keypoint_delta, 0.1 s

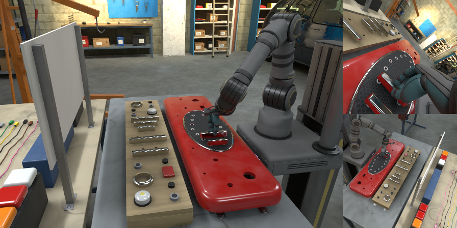R 152 425 802, 1 100 1, -18 -1 98, 9, tips 13 28 104, 18 49 105, 3 50 105. Base. Camera 1374, 0 41 91, 100 0 0

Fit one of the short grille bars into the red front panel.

R501505499497500510500501492t502513496i499491497m500496498
